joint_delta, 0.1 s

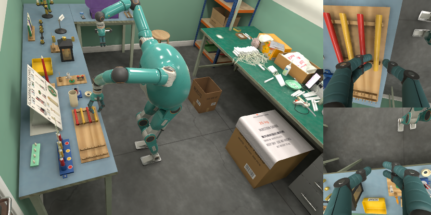R joints 21 131 -4 113 -58 81 116, 359 -429 285, -8 -12 -99, 6 99 -12, 26, tips 0 -22 145, 12 21 146, -12 21 146. L joints 124 41 -120 101 -86 56 -96, 495 115 69, 13 15 -98, -99 -5 -14, 23, tips 0 21 146, 12 -20 147, -12 -20 147. Torso joints 435. Base. Camera 605 1335 1260, -33 -66 -67, -94 32 14

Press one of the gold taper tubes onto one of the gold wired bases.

R500500500500500500500501t500500500i500500500m500500500 L500501500500500499500499t500500500i500500500m500500500 B500500500
